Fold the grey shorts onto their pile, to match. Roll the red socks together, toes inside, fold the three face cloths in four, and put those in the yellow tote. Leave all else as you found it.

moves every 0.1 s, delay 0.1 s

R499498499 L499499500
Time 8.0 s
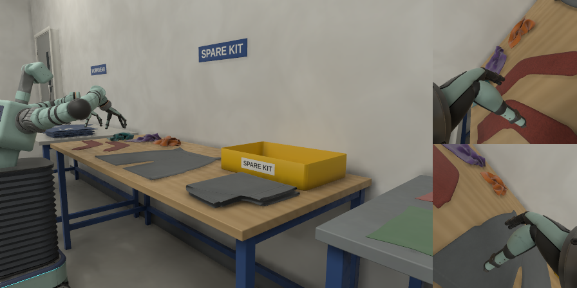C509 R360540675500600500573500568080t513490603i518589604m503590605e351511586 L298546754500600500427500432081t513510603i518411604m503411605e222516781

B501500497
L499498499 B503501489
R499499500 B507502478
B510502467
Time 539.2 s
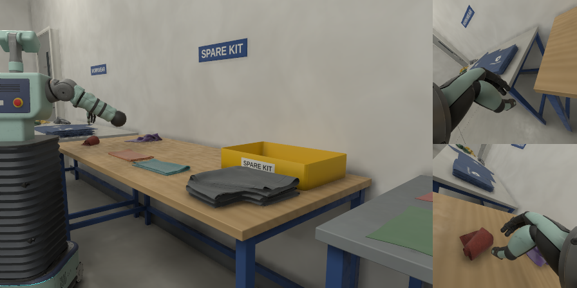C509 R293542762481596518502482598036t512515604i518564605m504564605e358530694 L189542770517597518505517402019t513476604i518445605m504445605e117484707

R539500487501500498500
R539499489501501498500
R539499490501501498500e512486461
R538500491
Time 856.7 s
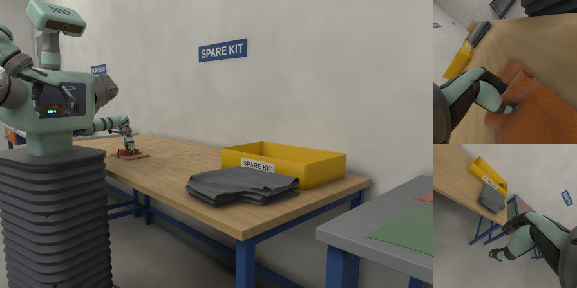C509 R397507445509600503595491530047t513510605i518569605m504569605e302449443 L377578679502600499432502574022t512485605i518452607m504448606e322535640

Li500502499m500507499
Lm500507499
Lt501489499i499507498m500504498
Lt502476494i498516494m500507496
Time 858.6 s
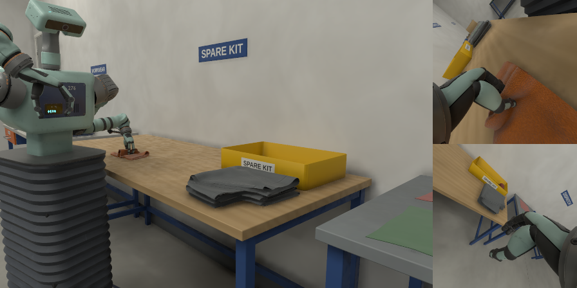C509 R397507446509600503595491530047t513510605i518569605m504569605e302449443 L376578679501600499432502574004t513478604i518462604m502460603e322535640

hold
hold
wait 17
L500500500
L500497500
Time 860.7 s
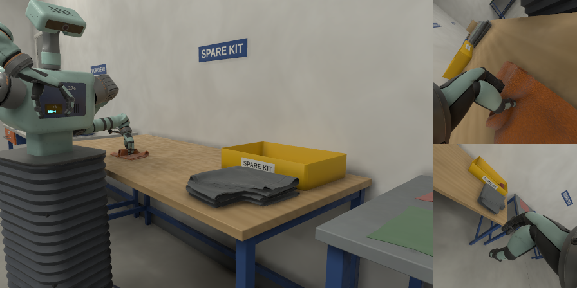C509 R397507446509600503595491530047t513510605i518569605m504569605e302449443 L376578679502600499432502574004t513478604i518462604m505461604e322535640

L500495500
L500492500e500498502
L500491500
L500491500i496521487
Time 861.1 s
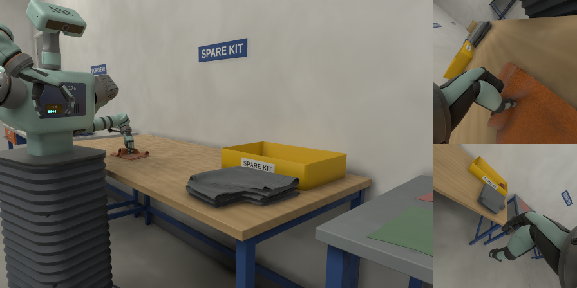C509 R397507446509600503595491530047t513510605i518569605m504569605e302448443 L376576679501600499432502574004t513478604i518462604m505461604e321534640

L500490500
L500490500
L500491501t504464484
L500491501m500510495
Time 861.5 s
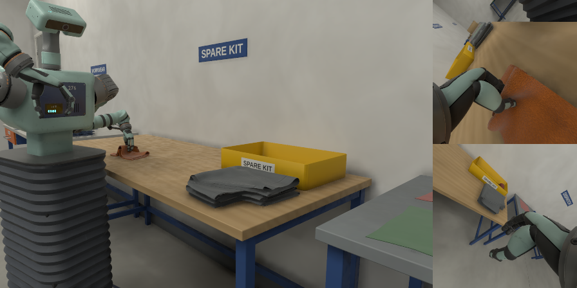C509 R397507446509600503595491530047t513510605i518569605m504569605e302448443 L376572679501600499432502574004t513478604i518462604m505461604e320532641

L500490500
L500491500
L500492500t504463483
L500494500
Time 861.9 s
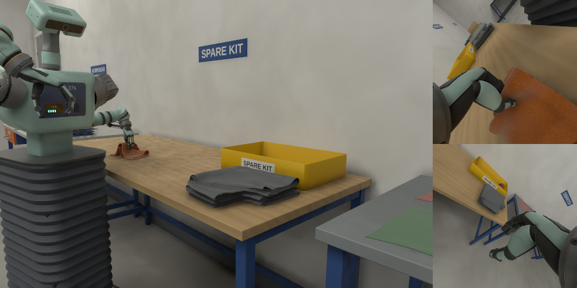C509 R397507446509600503595491530047t513510605i518569605m504569605e302448443 L376569679501600499432502574004t513477605i518461604m503461604e319530642

hold
hold
hold
hold
L500495500
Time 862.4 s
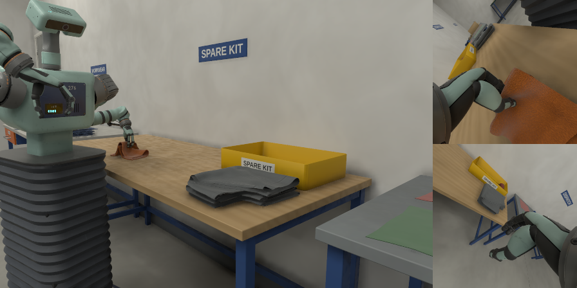C509 R397507446509600503595491530047t513510605i518569605m504569605e302448443 L376567679501600499432502574003t513477605i518461604m503461604e318529642

L500491500
L501488500
L501485500
L500483500e497490505
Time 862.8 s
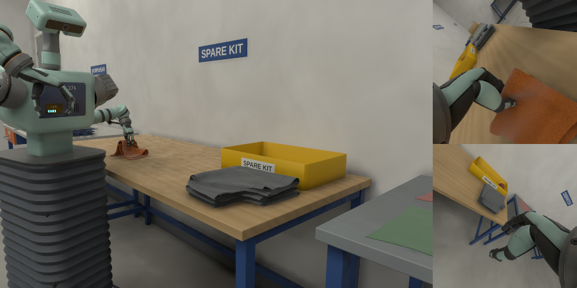C509 R397507446509600503595491530047t513510605i518569605m504569605e302448443 L376564679501600499432502574003t513477605i518461604m503461604e317527643

L501482500e497490505
L501482500e497490505
L501482500e497489505
L501481500e496487505
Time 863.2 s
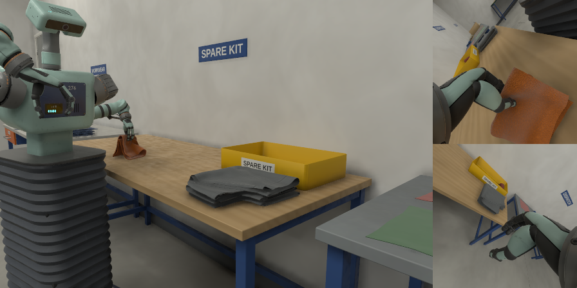C509 R397507446509600503595491530047t513510605i518569605m504569605e302448443 L377557679501600499432502574003t513477605i518461604m503461604e316522645

L502480499e497488505
L506481497
L510481495
L514480493
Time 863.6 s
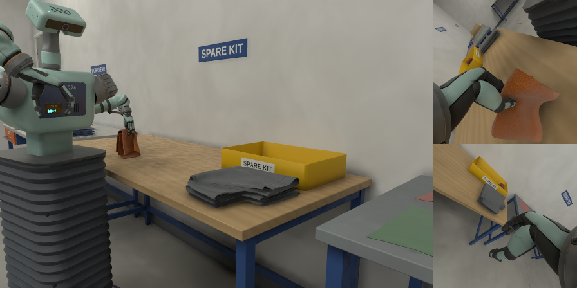C509 R397507446509600503595491530047t513510605i518569605m504569605e302448443 L378549678501600499432502574003t513477605i518461604m503461604e314517647

L516480492e505496509
L514484493e507503507
L511488495499501500500e505502506
L505493497
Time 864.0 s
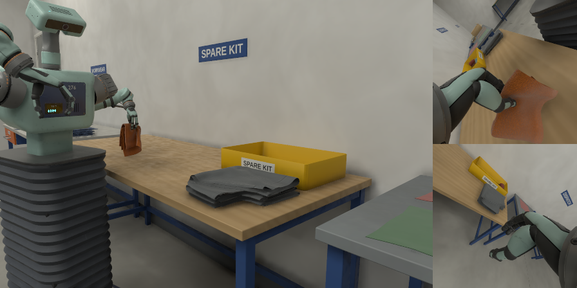C509 R397507446509600503595491530047t513510605i518569605m504569605e302448443 L384541675501600499432502574003t513477605i518461604m503461604e316515651

L501497499500500500500
hold
hold
hold
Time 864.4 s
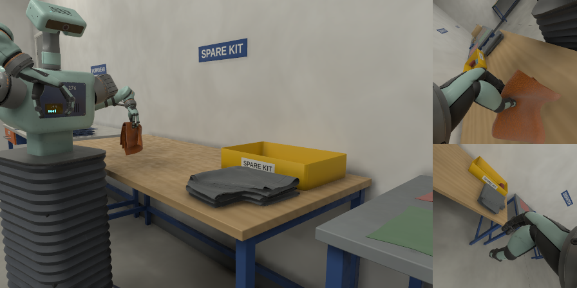C509 R398507446509600503595491530047t513510605i518569605m504569605e302448443 L386540674501600499433502574003t513477605i518461604m503461604e317515652

hold
hold
hold
hold
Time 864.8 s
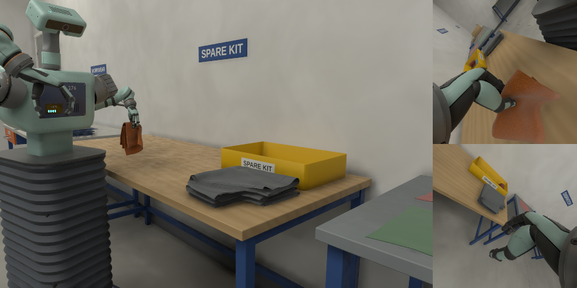C509 R397507446509600503595491530047t513510605i518569605m504569605e302448443 L386540674501600499433502574003t513477605i518461604m503461604e317515652

hold
hold
hold
hold
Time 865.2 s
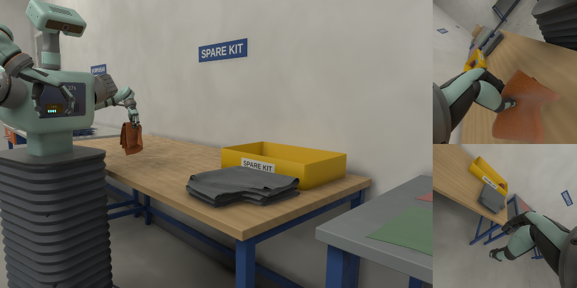C509 R397507446509600503595491530047t513510605i518569605m504569605e302448443 L386540674501600499433502574003t513477605i518461604m503461604e317515652

hold
hold
hold
hold
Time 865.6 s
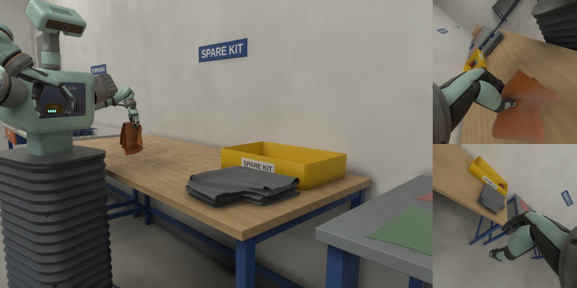C509 R397507446509600503595491530047t513510605i518569605m504569605e302448443 L386540674501600499433502574003t513477605i518461604m503461604e317515652

hold
hold
L507496503
L514492506e512501513
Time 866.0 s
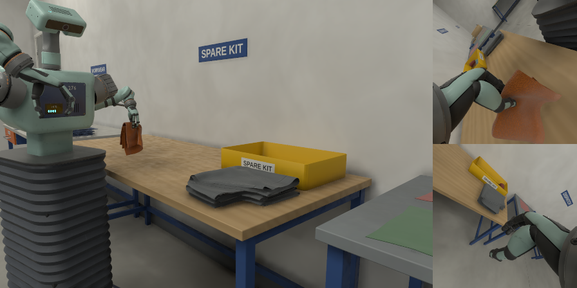C509 R397507446509600503595491530047t513510605i518569605m504569605e302448443 L386540674501600499433502574003t513477605i518461604m503461604e317515652

L520489509501500501500e519504518
L524486511e521499521
L525486512
L524487511501498500500
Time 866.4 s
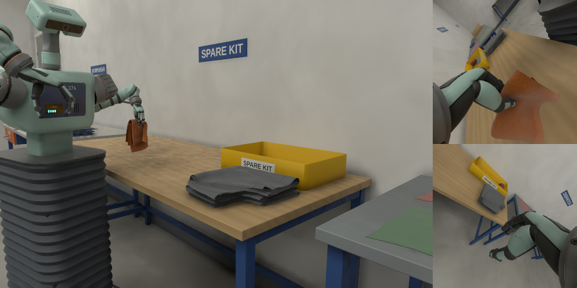C509 R398507446509600503595491530047t513510605i518569605m504569605e302448443 L394535678500600499433501574003t513477605i518461604m503461604e324515660

L521488509501493500500
L519489508501489500500e514505508
L517490508500488500500m501510494e516512506
L517490508500488499500
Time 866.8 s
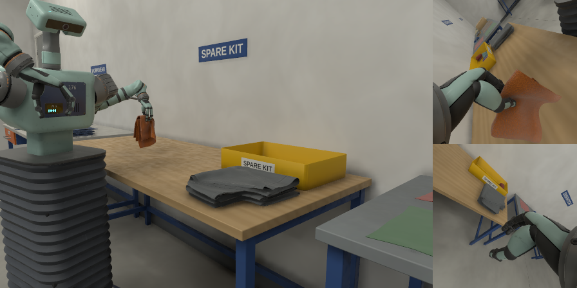C509 R398507446509600503595491530047t513510605i518569605m504569605e302448443 L403531682499600500426500568003t512477605i518461604m503461604e331513666

L516490508501487499500i496521487
L515491507501487500500
L514492507500488500500
L514492507500488500500m500511494
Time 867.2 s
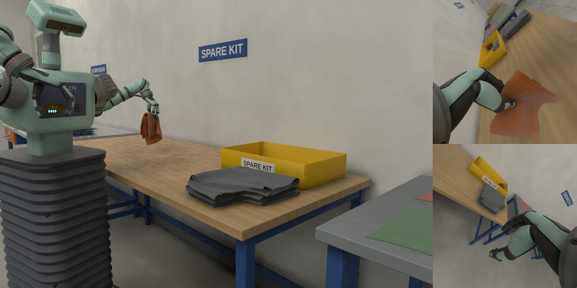C509 R398507446509600503595491530047t513510605i518569605m504569605e302448443 L410527685500600500416500554003t511477605i518461604m504461604e336514669

L514492506500487500500e509502504
L514492506501487500500e513506504
L513493506501488499500e513508503
L513493506500488499500e511505503
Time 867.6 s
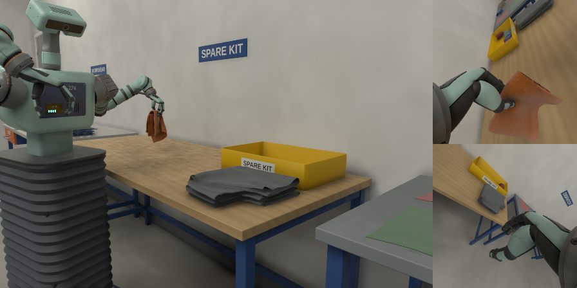C509 R398507446509600503595491530047t513510605i518569605m504569605e302448443 L417524689499600500407499535003t510477604i518462604m504460605e340515671

L513493506500487500500e509500504
L512493506500487500500
L512493505501488500500
L512493505501488500500
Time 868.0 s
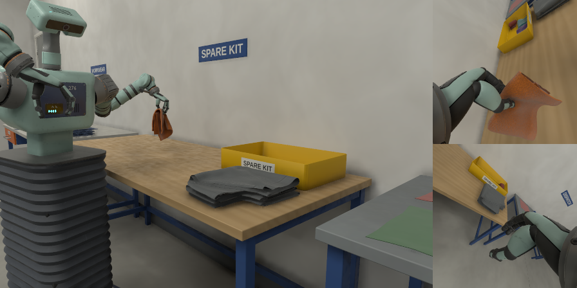C509 R398507446509600503595491530047t513510605i518569605m504569605e302448443 L423522691500600499401500517003t509477604i518462604m504460605e344515673

L513493506500487500500
L513493506500487499500
L513493506501488499500
L513494506501488500500e509498504
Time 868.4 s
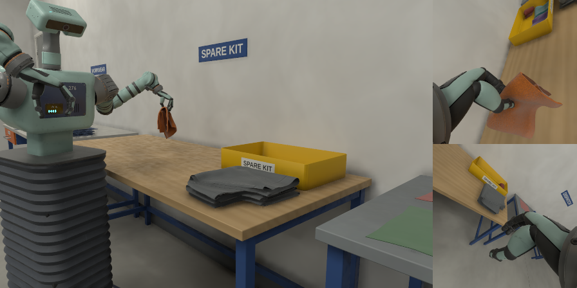C509 R398507446509600503595491530047t513510605i518569605m504569605e302448443 L429519694500600500400500498003t508477604i518462604m504460605e347512675

L513494506500488500500e515502504
L513494506500487500500e515505503
L513494506500487500500e514499504
L513494506500488500500
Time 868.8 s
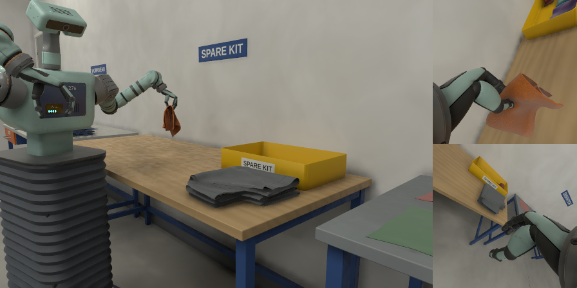C509 R398507446509600503595491530047t513510605i518569605m504569605e302448443 L435517697500600500402500479003t507477604i518463604m504460605e353512677

L513493506501488500500
L512494506501487500500
L512495505501487499500
L513494505501488499500e516498503
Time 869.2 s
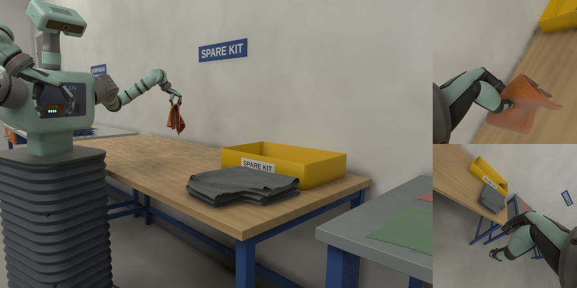C509 R398507446509600503595491530047t513510605i518569605m504569605e302448443 L440515699499600500407499464002t507476604i518463604m504460605e358508679

L513494506500488500500e521504502
L512495507500487500500t510464484
L513495506501487500500
L512494505501488500500
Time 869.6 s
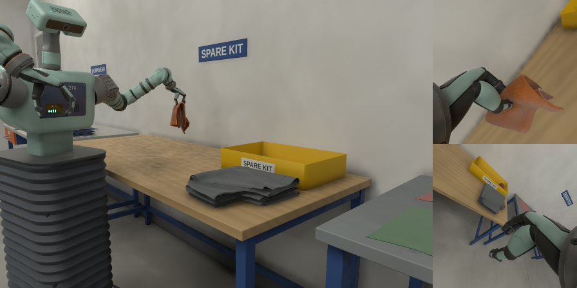C509 R398507446509600503595491530047t513510605i518569605m504569605e302448443 L447514703500600499417499445002t506476604i518464603m504460605e365507680

L512494505500488500500
L512495506500488499500
L513495506501488499500e518496502
L513495506501487500500e524501499
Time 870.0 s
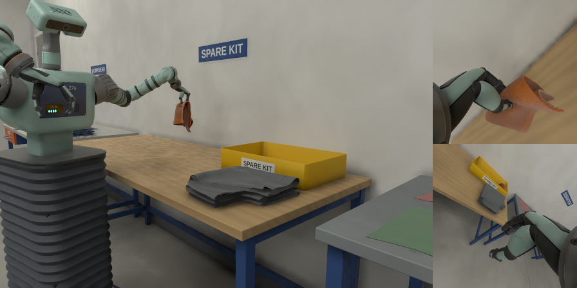C509 R398507446509600503595491530047t513510605i518569605m504569605e302448443 L453512705500600499428499430002t505476604i518464603m504459605e370501682

L514495507500487500500
L515495507500488500500
L514495506501488500500
L512495506501487499500
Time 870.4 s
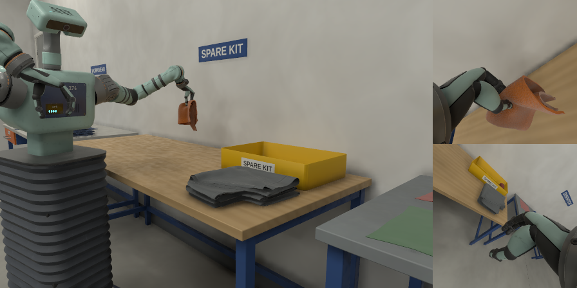C509 R398507446509600503595491530047t513510605i518569605m504569605e302449443 L460511708500600499443499418001t504476604i517464603m504459605e380499682

L511495506501487499500
L511496505500488500500
L509496504500488500500
L507497503501488500500i497517489
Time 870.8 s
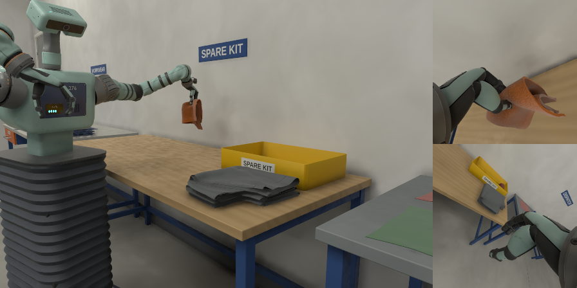C509 R398507446509600503595491530047t513510605i518569605m504569605e302449443 L465510711500600499460499408001t503476603i517465603m504459605e387493681

L507498503501488499500
L506498503500487499500
L505498503500487500500
L505498503501488500500
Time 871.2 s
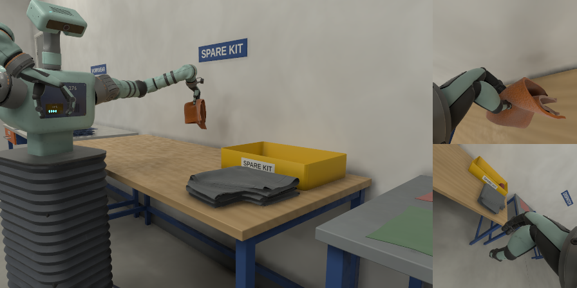C509 R398507446509600503595491530047t513510605i518569605m504569605e302449443 L469510713500600500478500402001t503475603i517465603m504459605e393488680

L504499502501488500500
L503499502500488500500
L502498501500488499500
L501499500500488499500
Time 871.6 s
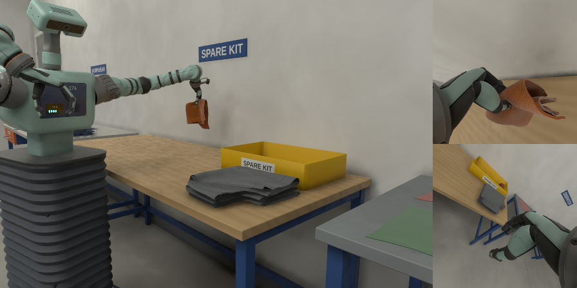C509 R398507446509600502595491530047t513510605i518569605m504569605e302449443 L472510714500600500497500400000t502475603i517465603m504459605e399484678

L499499500500487500500
L498498500500487500500
L499499500500488500500
L499499500500488500500
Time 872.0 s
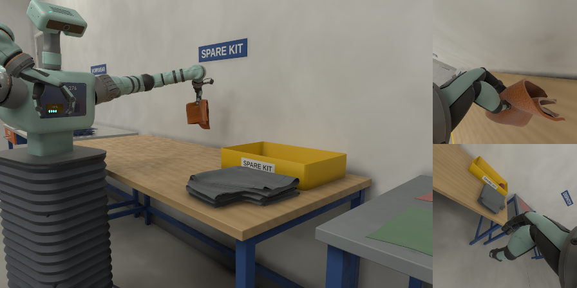C509 R398507446509600503595491530047t513510605i518569605m504569605e302449443 L472510714500600500516500401000t501475603i517466602m504459605e403480675

L498498499500488500500
L498498499501487500500
L498499500501487500500
L498499500500488500500
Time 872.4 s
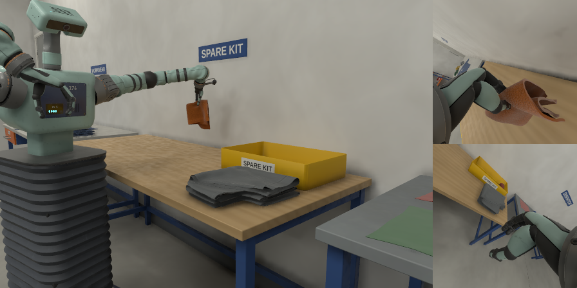C509 R398507446509600502595491530047t513510605i518569605m504569605e302449443 L472511714500600500534500406000t501475603i517466602m504459606e408477672

L499499500500491500500
L499499499500493500500
L498498499
hold
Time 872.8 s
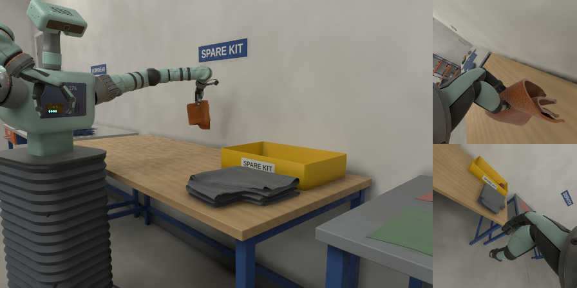C509 R398507446509600503595491530047t513510605i518569605m504569605e302449443 L473512714500600500547500412000t500474603i517466602m504459606e413474669

hold
L498498500
hold
hold
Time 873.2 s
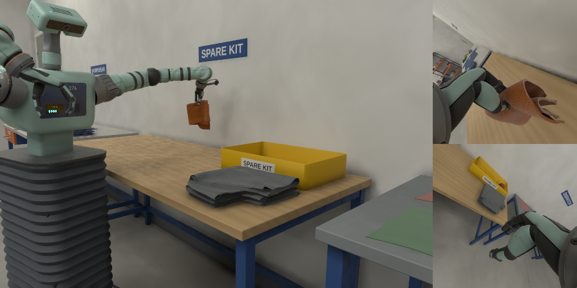C509 R398507446509600503595491530047t513510605i518569605m504569605e302449443 L472511714500600500548500412000t500474603i517466602m504459606e413474669

hold
hold
hold
B502500500
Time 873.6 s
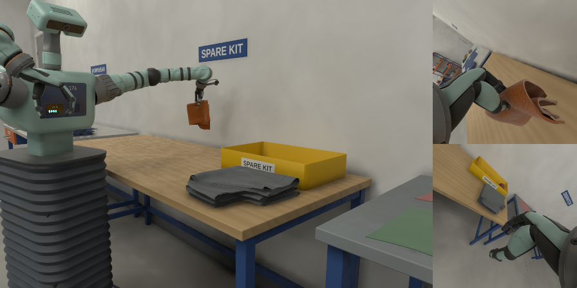C509 R398507446509600503595491530047t513510605i518569605m504569605e302449443 L472511714500600500548500412000t500474603i517466602m504459606e413474669

B508499498
B517497495
B527496493
B535494492
